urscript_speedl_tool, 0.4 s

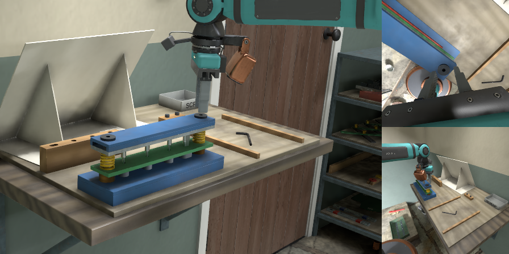R 48 337 1285, -1 100 0, -14 0 99, 38. Base. Camera 493, 2 29 96, 100 -7 0

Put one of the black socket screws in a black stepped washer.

speedl(in_tool([-0.017, 0.187, 0.025, 0.00, 0.05, 0.21]), a=5)
rq_move(194)
set_base([0.000, 0.000, 0.000])
